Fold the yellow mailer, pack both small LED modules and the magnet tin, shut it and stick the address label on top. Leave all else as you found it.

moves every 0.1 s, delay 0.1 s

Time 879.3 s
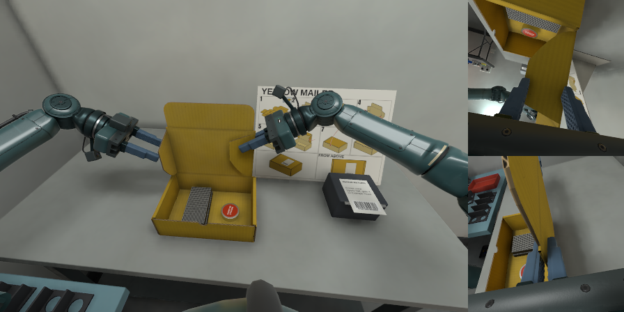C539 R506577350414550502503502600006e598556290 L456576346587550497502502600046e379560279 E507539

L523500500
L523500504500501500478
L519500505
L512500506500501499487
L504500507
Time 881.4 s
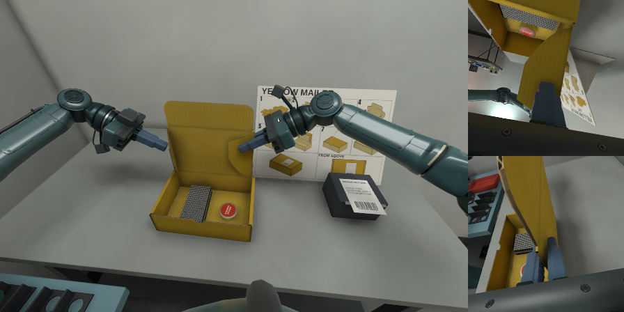C539 R505576350414550502503502600007e598556290 L455576351586550490511500599000e384561286 E507539

L499500500500500501540
L499500500500500501537
L500500500500500500500
hold
hold
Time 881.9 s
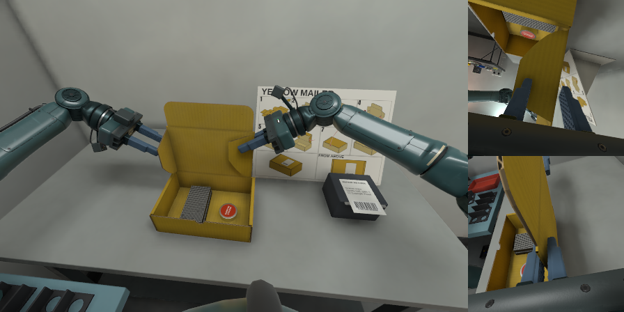C539 R505577350414550501503502600007e598556291 L454576352586550489512500599044e385561286 E507539

hold
hold
hold
L503500504
L507500506
L513501501
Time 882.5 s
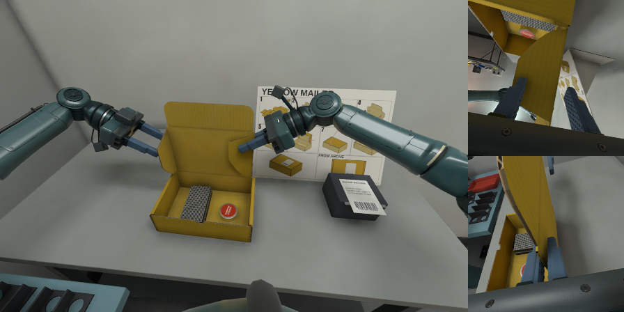C539 R505577350414550502503502600007e598556291 L455576353586550489512500599054e385561287 E507539

L519501495500500500488
L521500497
L520500501500500500474
L517500504
L513500505500500500481
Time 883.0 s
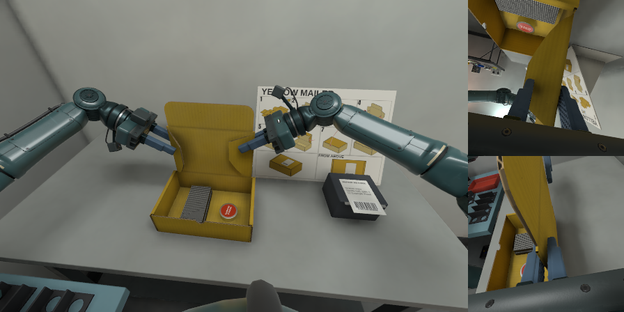C539 R505577350414550502503503600007e598556290 L465577352586550489513501599029e388563290 E507539

L506499505
L502500503
hold
hold
L500500501500499500485
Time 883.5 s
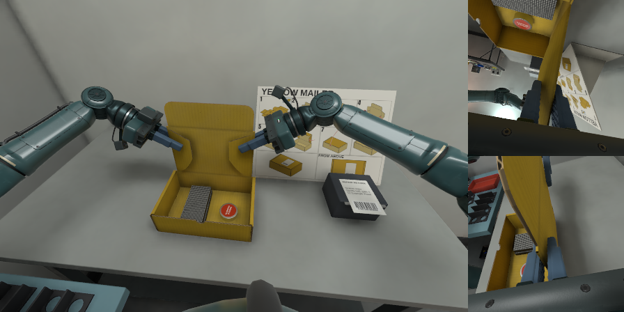C539 R505577350414550502504503600007e598556290 L467577354586550489513501599015e390563292 E507539

hold
hold
hold
hold
hold
R502501497501504500518
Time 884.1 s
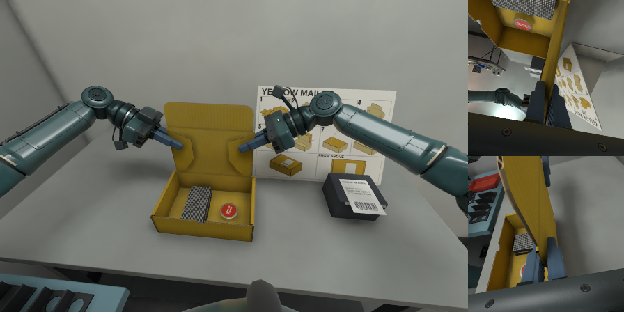C539 R505577350414550501503502600006e598556291 L467577354586550488513501599007e391563292 E507539

R505502493502508500539
R514501489502506500500
R523498487
R534493489
R540487490500500500462e526493478 L498500500501498500500
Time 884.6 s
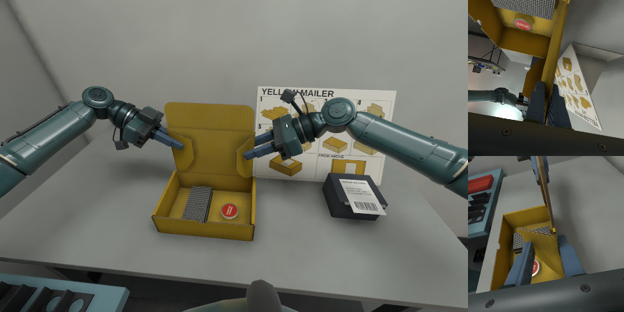C539 R511576347414550510511500599038e606556285 L467577354586550488513500599006e391563292 E507539

R533479482501501496500e526482478 L498500494508499499500
R521472472503502492500e524473479 L498500487515500499500
R510471464504503490500e520473480 L498501483519500498500
R503474461504503490500e516475481 L498502484519500498500e480497473
R493481459504503490500 L499503485518501498500
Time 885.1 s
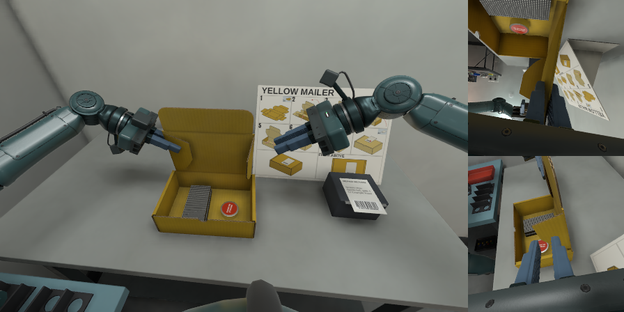C539 R525563334420558515514494599012e619545273 L466576349587549499512482598006e384563284 E507539

R484488457504502489500 L499505485519501498500
R477494458504502489500 L498508485519501498500
R471496464504503490500 L498507485518500498500
R464501475503503490500 L498508486518500498500
R456505486504503489500e461469537 L498510487519501498500
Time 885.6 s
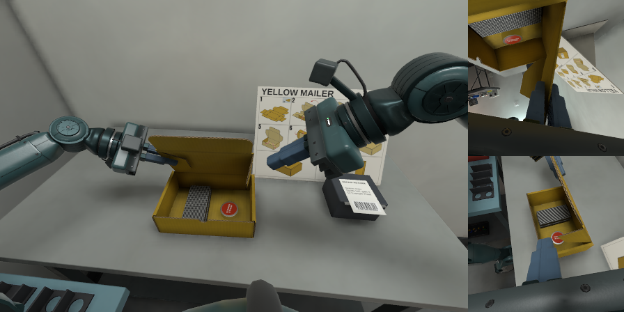C539 R516558313434571525518482597000e620534272 L465580341589543516510449585007e375561270 E507539

R453508495504503489500 L498511488518501498500
R453509499504503490500 L498511488518501498500
R454511501504503490500 L499511489519501498500
R455514502504503490500 L499511491517501499500
R454516503505503490500e434482519 L499507494511501499500
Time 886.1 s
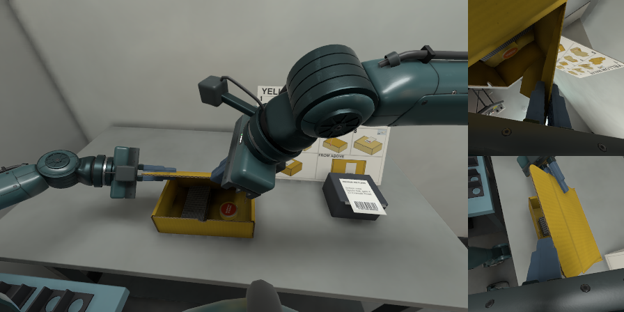C539 R491561310451580534518471594000e592519291 L465585334590532529508422562007e370557259 E507539

R458517503505503490500 L500503498
R475511502503502494500
R492503500
R501499500
hold
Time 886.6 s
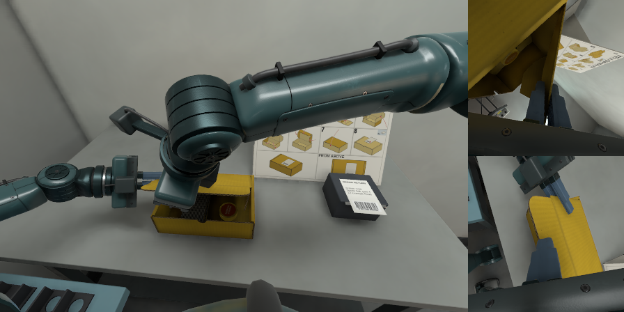C539 R474567311463584541518464591000e568513297 L465587333590529531508417555007e370557257 E507539

R500503501
R500515504
R501528505
R501531504
R501529502
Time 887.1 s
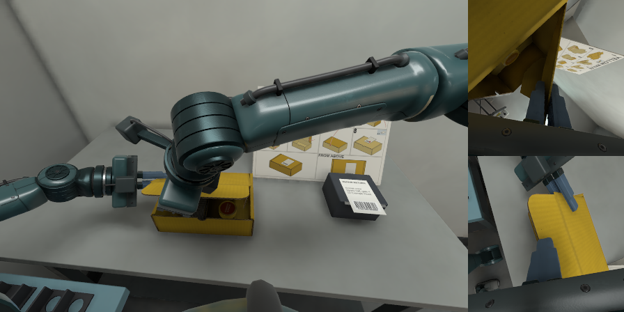C539 R474573311462584540518464592000e568517299 L464588334590529533507416554006e370558257 E507539

R500527505
R501525509
R501522511e499511503
R501518514e499508502
R501513516
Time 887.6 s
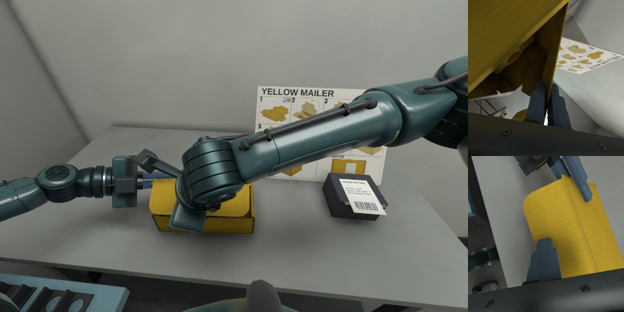C539 R474586313463584540518464592000e567524301 L464588334590529533507416554006e370557257 E507539

R501509516
R502506516
R502503515 L501499497500501499500
R501501510
R501500505
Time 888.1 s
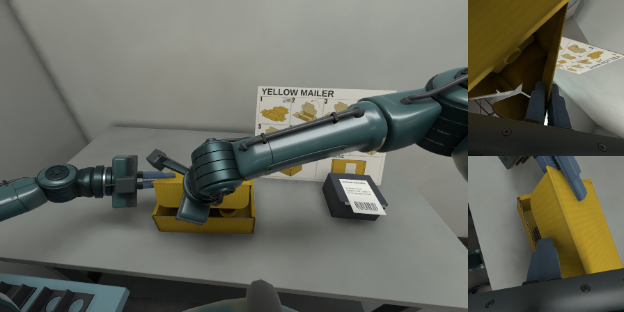C539 R474590320463584540518464592000e568527301 L464588333590529533507416554006e370557257 E507539

hold
hold
R502504504 L502503496504502499500
R503508504 L502506494508502499500
R503510503 L502507492509503500500e501515490
R502511502 L501508491509503500500e503520488
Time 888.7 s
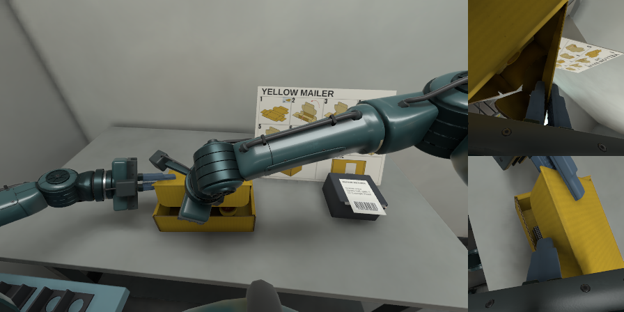C539 R475592320463584540518465592000e568528301 L464589333590526535506413549006e370558256 E507539

R501511502 L501509492510503500500e504523486
R501509500 L501508493509503500500e506524487
R502497491 L501506494
R504481482 L501503495502502500500
R507464488
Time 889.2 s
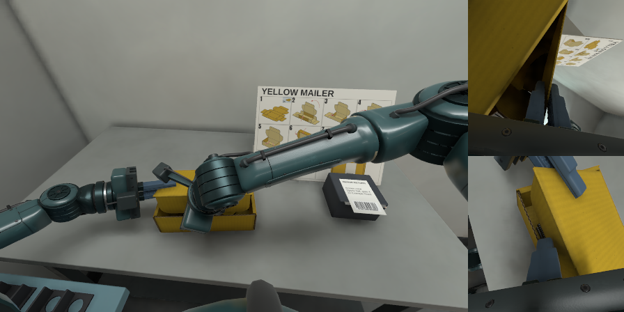C539 R475596317463584540518464592000e568530302 L464592331590520538506407536006e372568250 E507539

R510458501e515474492
R512471517e516483493
R513490527e516497496
R513507526e514508499
R511515519e510511500
